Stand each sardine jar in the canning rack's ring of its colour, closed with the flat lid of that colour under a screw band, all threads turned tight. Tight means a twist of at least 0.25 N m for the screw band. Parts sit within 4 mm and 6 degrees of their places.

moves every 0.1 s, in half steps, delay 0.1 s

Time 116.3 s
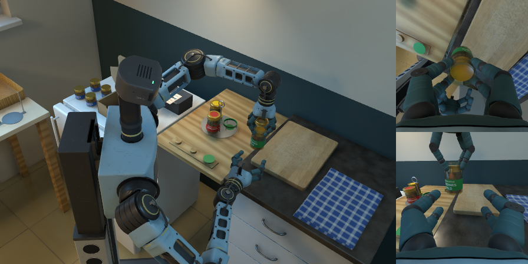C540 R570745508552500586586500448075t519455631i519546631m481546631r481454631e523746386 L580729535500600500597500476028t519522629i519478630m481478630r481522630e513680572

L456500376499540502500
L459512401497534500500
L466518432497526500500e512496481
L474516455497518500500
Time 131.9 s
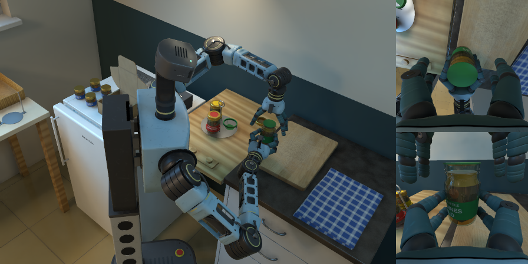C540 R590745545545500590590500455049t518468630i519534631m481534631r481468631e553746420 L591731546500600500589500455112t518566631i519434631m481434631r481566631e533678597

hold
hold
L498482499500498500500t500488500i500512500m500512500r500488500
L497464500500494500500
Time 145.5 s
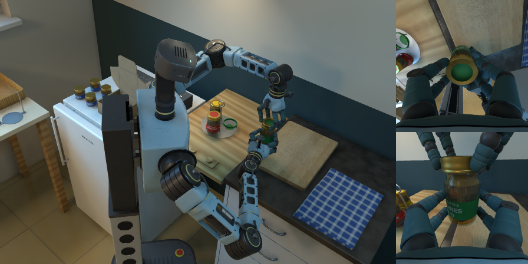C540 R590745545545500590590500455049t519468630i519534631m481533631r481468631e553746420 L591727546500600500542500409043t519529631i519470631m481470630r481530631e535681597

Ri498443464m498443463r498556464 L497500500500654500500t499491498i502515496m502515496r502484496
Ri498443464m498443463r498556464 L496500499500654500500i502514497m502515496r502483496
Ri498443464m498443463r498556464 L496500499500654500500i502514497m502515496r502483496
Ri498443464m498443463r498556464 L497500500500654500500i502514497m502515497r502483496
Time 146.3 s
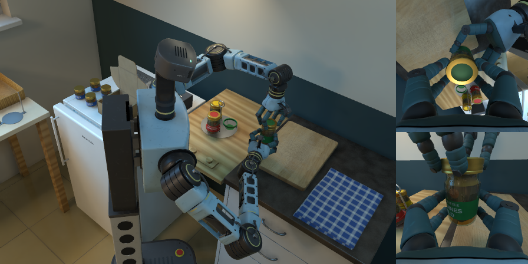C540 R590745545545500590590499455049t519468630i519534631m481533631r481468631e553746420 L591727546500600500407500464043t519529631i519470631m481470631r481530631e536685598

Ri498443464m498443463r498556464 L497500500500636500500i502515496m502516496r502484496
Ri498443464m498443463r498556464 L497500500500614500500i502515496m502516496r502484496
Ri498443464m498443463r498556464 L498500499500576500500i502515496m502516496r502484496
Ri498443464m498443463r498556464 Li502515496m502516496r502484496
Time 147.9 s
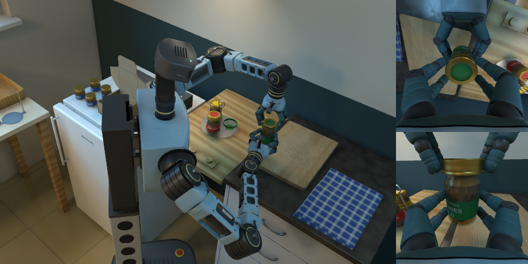C540 R590745545545500590590500455049t519468630i519534631m481533631r481468631e553746420 L591728546500600500409500541053t519534631i519465631m481465631r481535631e536688598

Ri498443464m498443463r498556464 L496498499500386500500m500499500
Ri498443464m498443463r498556464 L497498500500370500500i500501500
Ri498443464m498443463r498556464 L497498500500362500500
Ri498443464m498443463r498556464 L498498499500360500500e498486496
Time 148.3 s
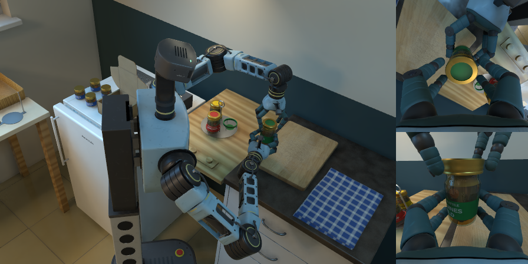C540 R590745545545500590590500455049t519468630i519534631m481533631r481468631e553746420 L591728546500600500401500490059t519537631i519462631m481463631r481537631e536687598

Ri498443464m498443463r498556464 L498498499500360500500
Ri498443464m498443463r498556464 L497498498500360500500
Ri498443464m498443463r498556464 L497500498500358500500
Ri498443464m498443463r498556464 L497498498500358500500
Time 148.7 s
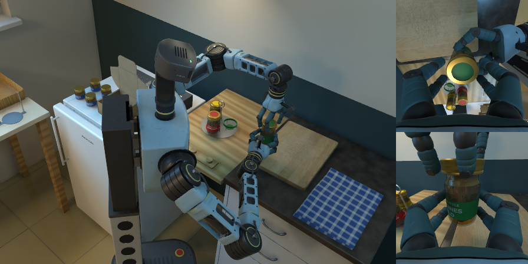C540 R590745545545500590590500455049t519468630i519534631m481533631r481468631e553746420 L591728546500600500434500425059t519537631i519463631m481463631r481537631e536685598

Ri498443464m498443463r498556464 L498498499501358498500
Ri498443464m498443463r498556464 L497498500502360501500e498484496
Ri498443464m498443463r498556464 L497498500500360500500
Ri498443464m498443463r498556464 L496498499500360500500
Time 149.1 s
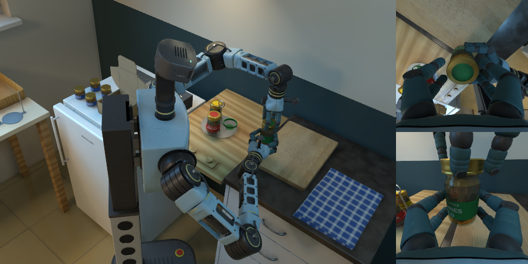C540 R590745545545500590590500455049t519468630i519534631m481533631r481468631e553746420 L591728546500600500503500400059t519537631i519463631m481463631r481537631e535683597

Ri498443464m498443463r498556464 L497500498500360500500
Ri498443464m498443463r498556464 L498500499500370500500
Ri498443464m498443463r498556464 L498498499500384500500
Ri498443464m498443463r498556464 L498498499500420500500e498488496
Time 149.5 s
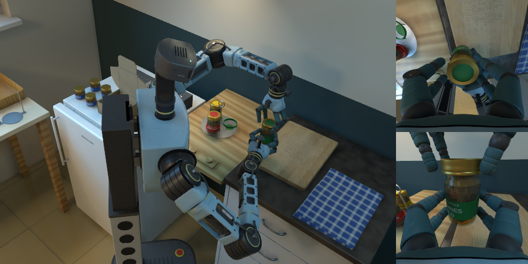C540 R590745545545500590590500455049t519468630i519534631m481533631r481468631e553746420 L591728546500600499570500428059t519537631i519463631m481463631r481537631e534681597

Ri498443464m498443463r498556464 L497498498500454500500
Ri498443463m498443463r498556464
Ri498443463m498443463r498556464
Ri498443464m498443463r498556464
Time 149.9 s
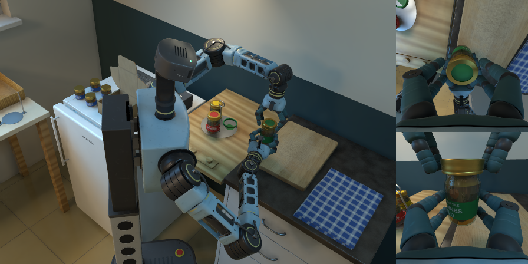C540 R590745545545500590590500455049t519468630i519534631m481533631r481468631e553746420 L591728546500600499590500457059t519537631i519463631m481463631r481537631e534679597

Ri498443464m498443463r498556464
Ri498443464m498443463r498556464 Lt500494500i500506500m500506500r500494500
Ri498443463m498443463r498556464 Lt500488500i500512500m500512500r500488500
Ri498443463m498443463r498556464 L497500500502504501500t500488500i500512500m500512500r500488500
Ri498443464m498443463r498556464 L497500500500528500500t500499500i500501500m500501500r500499500
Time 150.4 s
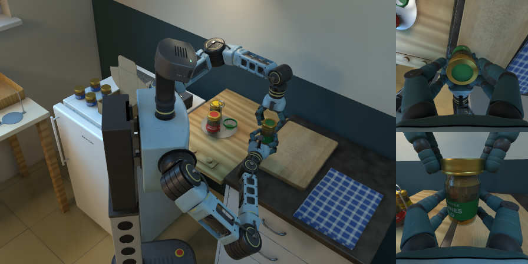C540 R590745545545500590590500455049t519468630i519534631m481533631r481468631e553746420 L591727546500600499590500457049t519532631i519467631m481467631r481533631e534679597

Ri498443464m498443463r498556464 L497500500500556500500t500498499i500506499m500506499r500493499
Ri498443464m498443463r498556464 L497500500500588500500t500493498i500512497m500513497r500486497
Ri498443464m498443463r498556464 L496500499501612498500t500490498i500515496m500516496r500483496
Ri498443464m498443463r498556464 L497500498501626498500m500514497
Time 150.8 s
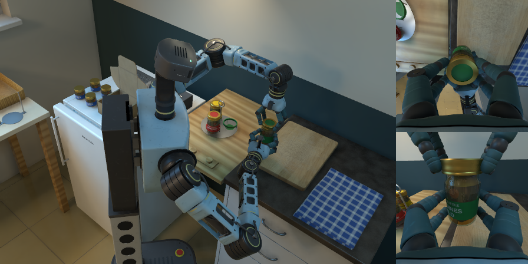C540 R590745545545500590590500455049t519468630i519534631m481533631r481468631e553746420 L591728546499600499578500438043t519530631i519470631m481470631r481532631e534680597

Ri498443464m498443463r498556464 L497500498500632500500i500513497
Ri498443464m498443463r498556464 L498500499500634500500e504510498
Ri498443464m498443463r498556464 L497500500500634500500
Ri498443464m498443463r498556464 L497500500500636500500
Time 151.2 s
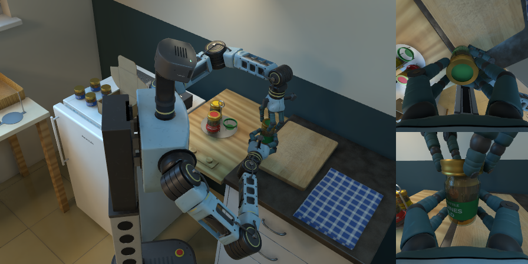C540 R590745545545500590590500455049t519468630i519534631m481533631r481468631e553746420 L591728546499600500522500402042t519529631i519471631m481471631r481531631e535683597

Ri498443464m498443463r498556464 L496498499500636500500
Ri498443464m498443463r498556464 L496500499500636500500
Ri498443464m498443463r498556464 L496500499500636500500
Ri498443464m498443463r498556464 L497500500500636500500
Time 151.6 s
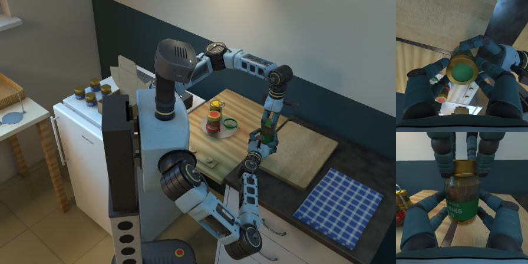C540 R590745545544500590590499456049t519468630i519534631m481533631r481468631e553746420 L591728546499600500452500412042t519529631i519471631m481471631r481531631e536684597

Ri498443464m498443463r498556464 L497500500500636500500e503508500
Ri498443464m498443463r498556464 L497500500500636500500
Ri498443464m498443463r498556464 L497500500500632500500
Ri498443464m498443463r498556464 L496500499500618500500
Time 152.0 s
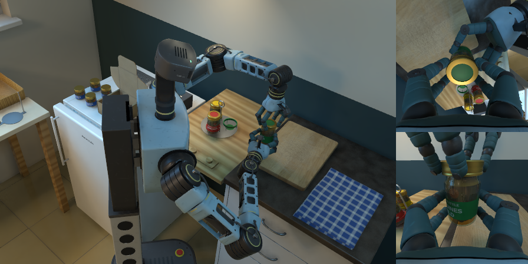C540 R590745545544500590590499456049t519468630i519534631m481533631r481468631e553746420 L591728546500600500406500466042t519529631i519471631m481471631r481531631e536686598

Ri498443464m498443463r498556464 L496500499500598500500
Ri498443464m498443463r498556464 L496500499500566500500
Ri498443464m498443463r498556464
Ri498443464m498443463r498556464 Lt498493498i500516496r500487497
